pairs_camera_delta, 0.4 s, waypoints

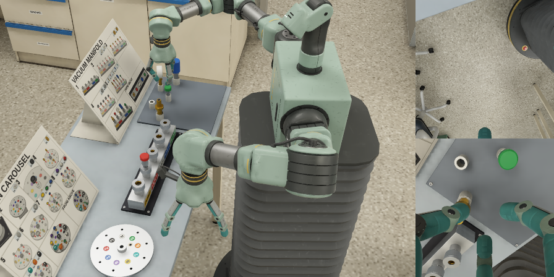R -161 -225 1967, -1 74 68, 100 3 -2, 37, tips 0 -27 147, 23 13 147, -23 13 147. L -31 195 1300, -1 73 68, 0 -68 73, 142, tips 0 82 147, 71 -41 147, -71 -41 147. Base. Camera 2190, 1 -73 -68

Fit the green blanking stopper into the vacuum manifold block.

R: position x=+6 y=-8 z=+76 rotation rx=+0.2 ry=+4.5 rz=+4.1 grip=-1 thumb thumb_x=+0 thumb_y=+0 thumb_z=+0 index index_x=+0 index_y=+0 index_z=+0 middle middle_x=+0 middle_y=+0 middle_z=+0 | L: position x=+0 y=+1 z=+0 | base forward=+0 left=+0 turn_left=+0.0
